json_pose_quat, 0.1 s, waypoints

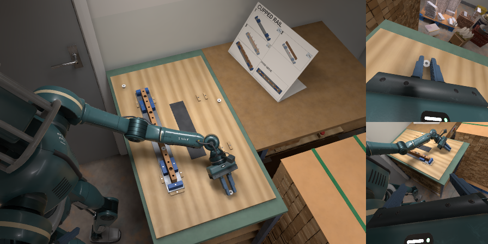R 275 -240 379, 35 71 -61, 89 -45 0, 110. L 687 67 40, 40 -73 -56, -87 -48 1, 17. Base. Camera 510 -458 1248, -2 58 -82, 100 3 0
{"right": {"position": [0.275, -0.240, 0.379], "rotation": [0.232, -0.763, -0.472, -0.376], "gripper": 0.110}, "left": {"position": [0.687, 0.067, 0.040], "rotation": [0.242, 0.762, -0.446, 0.402], "gripper": 0.017}, "base": [0.000, 0.000, 0.000]}

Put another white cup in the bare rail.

{"right": {"position": [0.275, -0.239, 0.380]}, "left": {"position": [0.686, 0.068, 0.056], "rotation": [0.237, 0.764, -0.446, 0.402], "gripper": 0.010}, "base": [0.000, -0.001, 0.000]}
